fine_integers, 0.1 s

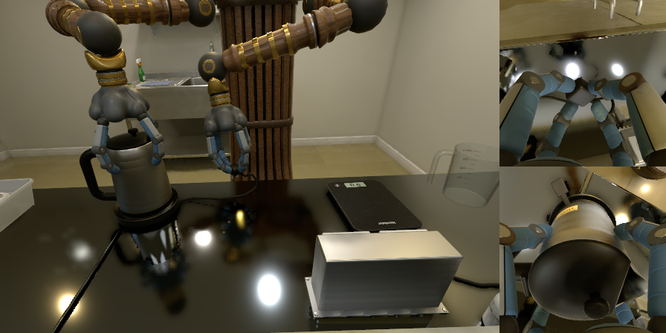R 685 -362 166, 0 0 -100, 35 94 0, 114, tips 0 -68 178, 69 1 178, 1 65 179, -66 1 178. L 609 -109 87, 23 16 -96, -65 76 -3, 29, tips 0 24 177, 28 0 177, -1 -24 178, -32 0 179. Camera 1273 -55 431, -89 -1 -47, 1 100 -4
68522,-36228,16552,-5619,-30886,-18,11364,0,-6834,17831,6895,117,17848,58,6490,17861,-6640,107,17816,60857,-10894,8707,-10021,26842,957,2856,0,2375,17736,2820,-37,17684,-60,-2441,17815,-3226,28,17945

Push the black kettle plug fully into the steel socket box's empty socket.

68640,-36236,16623,-5582,-30891,-15,9869,0,-2459,16491,837,19,15496,14,570,15314,-733,0,15427,61780,-10024,8853,-11218,25985,289,1355,0,-1154,15167,-2099,25,13966,1,2540,13614,2262,-12,13579
